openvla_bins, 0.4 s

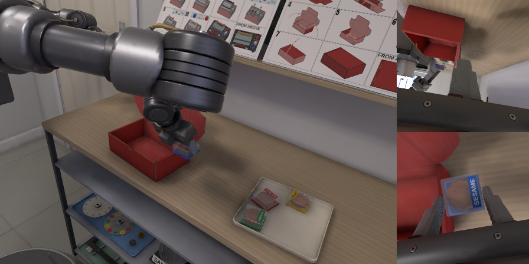R -40 38 874, 25 51 82, 81 35 -47, 58. L -277 -171 1123, 53 85 -8, 66 -35 66, 0. Base. Camera 1417, 7 -85 -52

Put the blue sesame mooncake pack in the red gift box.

69 93 183 126 137 134 127 128 128 128 128 128 128 0 128 128 128
